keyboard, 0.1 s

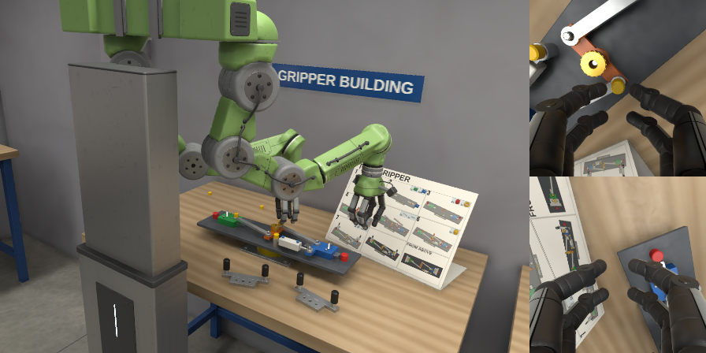R 324 525 1173, -1 100 0, -80 0 -60, 23, tips 19 -19 147, 18 19 147, -18 19 147, -18 -19 146. L 94 578 1301, 0 100 0, -21 0 98, 23, tips 19 19 146, 18 -20 147, -18 -19 146, -18 19 146. Base. Camera 1534, 1 32 95, 100 -4 0

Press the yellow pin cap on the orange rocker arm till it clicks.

L> d1 r2 s4 x1
